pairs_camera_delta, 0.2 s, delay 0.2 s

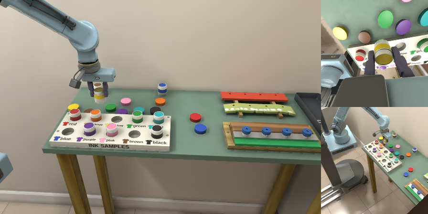R -227 -48 851, 0 82 57, 100 2 -4, 36. Base. Camera 535, 0 -83 -56

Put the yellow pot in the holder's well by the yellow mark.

position x=+53 y=+39 z=-26 rotation rx=+0.0 ry=+0.1 rz=-0.1 grip=-3
